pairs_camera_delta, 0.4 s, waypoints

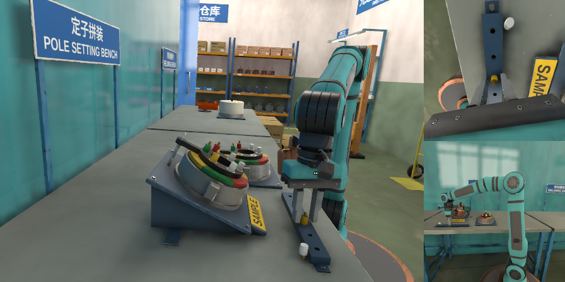R 201 161 607, -5 97 24, -99 -2 -15, 28. Base. Camera 321, 6 -97 -23

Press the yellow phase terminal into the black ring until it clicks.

position x=+0 y=+0 z=+1 rotation rx=-0.5 ry=+0.0 rz=-0.1 grip=-28 | base forward=+0 left=+0 turn_left=+0.0
